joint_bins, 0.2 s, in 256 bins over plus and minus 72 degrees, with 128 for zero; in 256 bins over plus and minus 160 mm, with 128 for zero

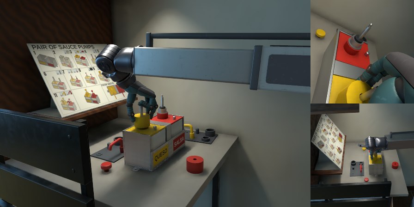R joints 1 93 278 -33 -111 116, 760 -109 165, 1 -1 -100, -55 -83 0, 46, tips 16 14 123, 25 74 123, 7 76 123, -8 29 64, -17 31 57. Torso joints 705. Base. Camera 386 603 388, 40 -89 -22, -91 -41 -3

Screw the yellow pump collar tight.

128 128 129 128 127 129 85 128 125 129 128 130 128 128 130 128 128 128 128 128 128 128 128 128 128 128
